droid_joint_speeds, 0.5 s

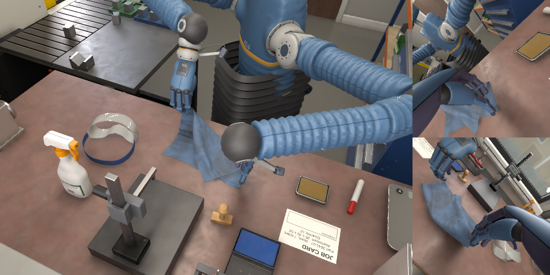R joints 119 -3 -87 95 -98 68 -126, 536 386 118, -2 -3 -100, 63 78 -4, 0, tips 15 32 144, 23 45 142, 6 45 143, -11 42 138. L joints 25 106 -14 105 136 -105 -117, 456 646 62, 3 3 -100, 65 76 4, 32, tips 15 -18 145, 23 -65 142, 6 -65 142, -11 -66 137. Torso joints 220. Camera 783 1090 769, -28 -63 -73, -93 37 4

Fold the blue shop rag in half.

[-0.01, 0.07, -0.03, 0.23, -0.07, 0.00, 0.17, 1.00, 0.000, 0.000, 0.000, 0.000, 0.000, 0.000, 0.000, 0.000, 0.000, 0.000, 0.000, 0.000, 0.00, 0.00, 0.00, 0.00, 0.00, 0.00, 0.00, 0.72, 0.000, 0.000, 0.000, 0.000, 0.000, 0.000, 0.000, 0.000, 0.000, 0.000, 0.000, 0.000, 0.000]
